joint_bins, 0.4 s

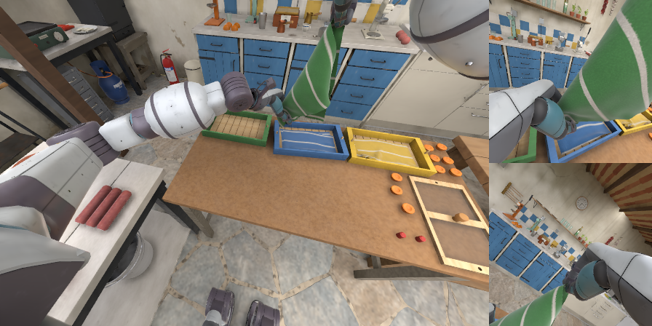R joints 114 34 -63 123 31 -107 63, 722 -65 489, 49 -18 -85, 87 -1 50, 0, tips 21 54 152, 33 64 155, 6 59 153. L joints 81 44 -61 113 49 -50 81, 732 -15 186, -1 -70 -72, -100 1 1, 0, tips 21 -49 153, 31 -63 155, 6 -59 154. Torso joints 450. Base. Head 15 54. Camera 201 19 596, 56 15 -81, 26 -97 0

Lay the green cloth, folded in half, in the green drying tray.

128 128 128 128 128 128 128 0 128 128 128 128 128 128 128 128 128 128 127 128 128 127 128 128 0 129 122 125 128 132 126 129 130 127 128 128 128 128 128 128
